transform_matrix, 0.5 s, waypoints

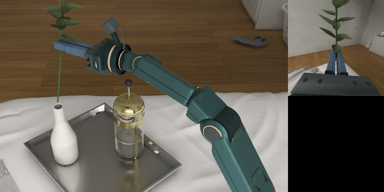R 548 47 410, 97 24 -6, 24 -97 0, 3. Camera -99 475 845, 53 -59 -61, -74 -68 1
matrix: 0.061 0.237 0.970 0.548 0.019 -0.971 0.237 0.047 0.998 0.004 -0.064 0.410; gripper: 0.003

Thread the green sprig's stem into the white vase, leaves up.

matrix: 0.187 0.235 0.954 0.574 0.046 -0.972 0.230 0.054 0.981 0.000 -0.193 0.360; gripper: 0.006
